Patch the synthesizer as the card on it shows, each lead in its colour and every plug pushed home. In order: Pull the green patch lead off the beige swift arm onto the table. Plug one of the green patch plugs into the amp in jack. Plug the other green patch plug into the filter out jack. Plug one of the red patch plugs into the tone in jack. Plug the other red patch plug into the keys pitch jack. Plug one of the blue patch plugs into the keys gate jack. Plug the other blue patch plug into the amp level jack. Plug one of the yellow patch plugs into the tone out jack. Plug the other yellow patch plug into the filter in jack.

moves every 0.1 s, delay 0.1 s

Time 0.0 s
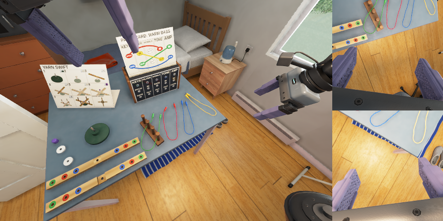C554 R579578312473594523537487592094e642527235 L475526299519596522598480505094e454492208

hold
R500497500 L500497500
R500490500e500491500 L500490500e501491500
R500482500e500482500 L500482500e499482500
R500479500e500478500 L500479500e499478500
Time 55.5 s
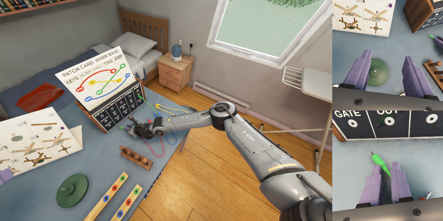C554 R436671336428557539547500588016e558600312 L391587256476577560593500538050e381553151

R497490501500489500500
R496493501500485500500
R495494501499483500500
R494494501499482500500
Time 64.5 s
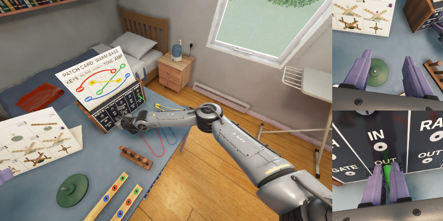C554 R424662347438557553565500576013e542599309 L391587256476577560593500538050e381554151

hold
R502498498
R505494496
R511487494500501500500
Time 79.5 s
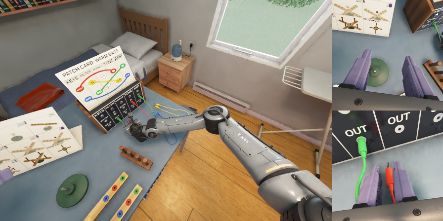C554 R437669344444555561574500567022e551603310 L391587256476577560593500538050e381553151

R500505500
R500502500
hold
R500501500500500500478
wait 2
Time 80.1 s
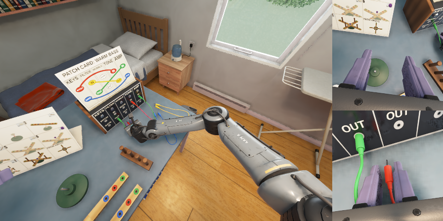C554 R437671344444555562574500567022e551604309 L391587256476577560593500538050e381553151

hold
hold
hold
hold
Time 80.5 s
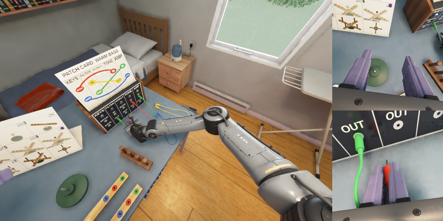C554 R437671345444555562574500567011e551604309 L391587256476577560593500538050e381553151

hold
R502497502
R504491503
R505479503e508488506
R503468501
R499460496500499499500
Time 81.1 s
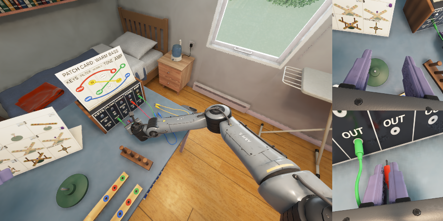C554 R439666345444555562574500567011e553602311 L391587256476577560593500538050e381553151

R494458491500498499500
R486462483500497500500
R479471476500495500500
R472486471500494500500
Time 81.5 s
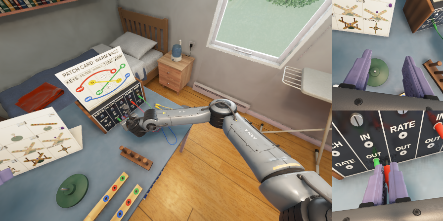C554 R436649341442556560572500570011e554596313 L391587256476577560593500538050e381554151

R468498471500494500500
R471506480500495501500
R476509492500497501500
R483506501
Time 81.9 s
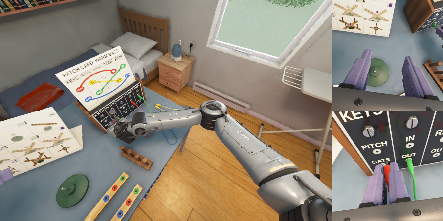C554 R423646330437555555566500575011e544597310 L391587256476577559593500538050e381553151

R489503504500499500500
R495501503
hold
R500500500
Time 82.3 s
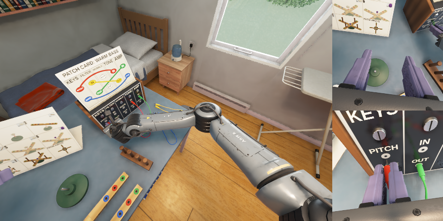C554 R418648331436555554564500576011e539597308 L391587256476577560593500538050e381553151

hold
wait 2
R498499502
R495499504
R494499505
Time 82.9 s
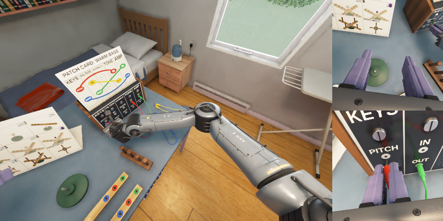C554 R417648331436555554564500576011e539597308 L391587256476577560593500538050e381554151

R494499505
R494499506
R493498508500501500500
R491498510
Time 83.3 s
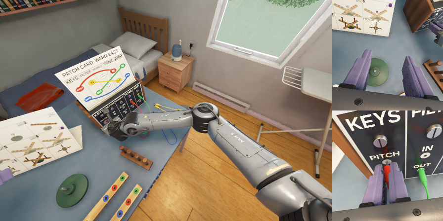C554 R415648333436556553564500577011e536596308 L391587256476577559593500538050e380553151

R490497511
R490498513
R490499513
R493499509
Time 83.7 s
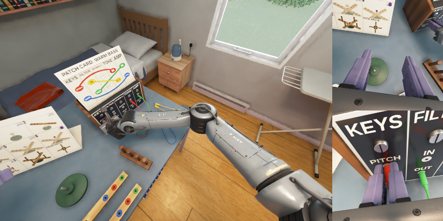C554 R413648334437557553564500576011e534596307 L391587256476577559593499538050e380553151

R496499506
R499499503
R500500501
R501500500
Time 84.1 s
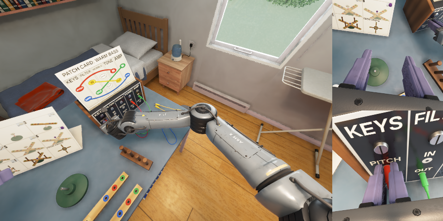C554 R413648334437557553565500576011e534596307 L391587256476577559593500538050e380553151

hold
hold
R500500500500500500510
R501500500500500500509
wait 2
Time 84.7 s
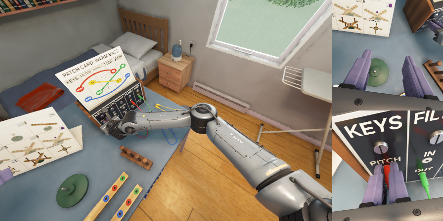C554 R413648334437556553565500576011e535596307 L391587256476577560593500538050e381554151

hold
hold
R501497498
R505493496
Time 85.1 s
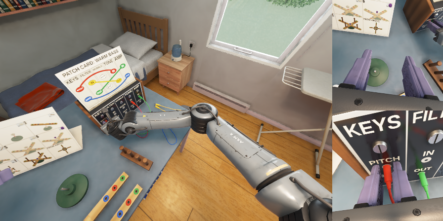C554 R414648334437556554565500576020e535596307 L391587256476577560593500538050e381554151

R516490497500502500500
R530491501500504500500
R541495509500506500526
R547500516500509500500
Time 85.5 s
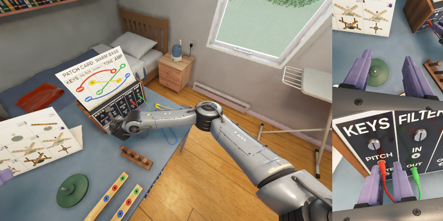C554 R419645333438556555566500575020e542596310 L391587256476577560593500538050e381554151

R550503520500511500500
R550505521500511500500
R551506521500511500500
R550505521500511500500
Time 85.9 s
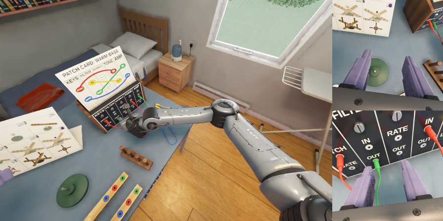C554 R443645341447556564578500563046e558597313 L391587256476577560593499538050e381554151

R550505521500511499500
R550507521500511499500
R548508520500509500500
R545509517499507500500
